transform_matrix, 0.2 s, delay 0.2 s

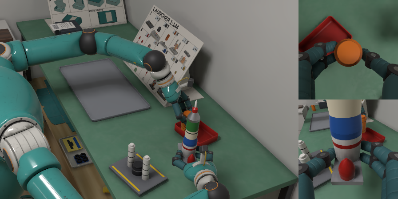R 527 -334 930, 29 93 -24, 96 -30 0, 36, tips 0 -28 145, 12 26 146, -12 25 146. L 638 -143 904, 43 -34 -84, -62 -79 0, 35, tips 0 27 145, 12 -25 146, -12 -25 147. Base. Camera -54 -1101 1742, 41 73 -55, 89 -45 6
right matrix: 0.069 0.955 0.288 0.527 0.235 -0.296 0.926 -0.334 0.970 0.003 -0.245 0.930; gripper: 0.036; thumb: 0.000 -0.028 0.145; index: 0.012 0.026 0.146; middle: -0.012 0.025 0.146
left matrix: 0.661 -0.616 0.428 0.638 -0.515 -0.788 -0.338 -0.143 0.545 0.003 -0.838 0.904; gripper: 0.035; thumb: 0.000 0.027 0.145; index: 0.012 -0.025 0.146; middle: -0.012 -0.025 0.147
base: 0.000 0.000 0.000

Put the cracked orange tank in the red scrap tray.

right matrix: 0.069 0.955 0.288 0.527 0.234 -0.296 0.926 -0.334 0.970 0.003 -0.244 0.930; gripper: 0.021; thumb: 0.000 -0.015 0.142; index: 0.012 0.015 0.144; middle: -0.012 0.016 0.144
left matrix: 0.724 -0.502 0.473 0.707 -0.419 -0.865 -0.277 -0.120 0.548 0.002 -0.836 0.883; gripper: 0.020; thumb: 0.000 0.017 0.143; index: 0.012 -0.018 0.145; middle: -0.012 -0.017 0.145
